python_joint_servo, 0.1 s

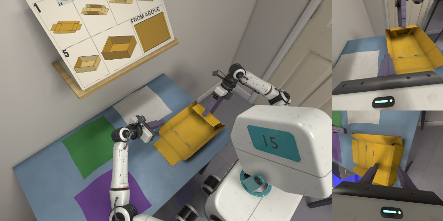R joints 51 67 -26 113 -72 98 50, 393 -255 73, 5 49 -87, -8 -87 -49, 70. L joints 76 29 -64 78 -62 69 -54, 524 -29 90, -9 -83 -55, -99 10 1, 0. Torso joints 192. Base. Camera 183 332 969, 36 -41 -84, -73 -69 2
right.servo_j([0.891, 1.169, -0.461, 1.979, -1.261, 1.719, 0.873])
right.gripper.move(0.070)
left.servo_j([1.328, 0.501, -1.122, 1.357, -1.077, 1.211, -0.938])
left.gripper.move(0.000)
torso.move(0.192)
base.move(0.000, 0.000, 0.000)

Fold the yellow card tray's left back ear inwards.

right.servo_j([0.890, 1.167, -0.467, 1.979, -1.268, 1.722, 0.874])
right.gripper.move(0.069)
left.servo_j([1.281, 0.495, -1.092, 1.276, -1.043, 1.219, -1.039])
